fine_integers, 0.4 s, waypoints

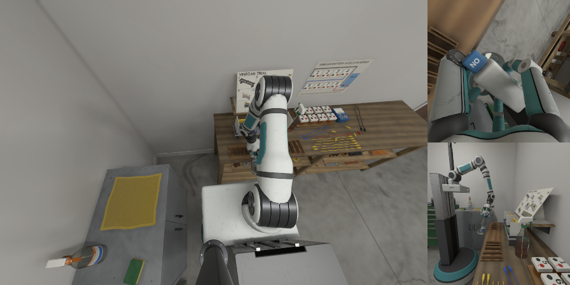R 446 -177 156, -28 -44 -86, -95 28 16, 41, tips 0 -45 145, 25 -10 146, 14 20 142, -11 13 145, -18 -9 145. Base. Head -5 58. Camera 12 180 1067, 52 -5 -85, -9 -100 0
44643,-17738,15551,16124,-20654,2436,4108,0,-4479,14481,2545,-992,14607,1358,1953,14194,-1085,1313,14468,-1780,-933,14478,0,0,0,-881,10159

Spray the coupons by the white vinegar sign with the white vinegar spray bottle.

44638,-17720,15632,16109,-20623,2418,2726,0,-3463,14170,-446,209,12706,1068,363,13710,120,15,13369,325,72,13176,8,-12,1,-874,10157
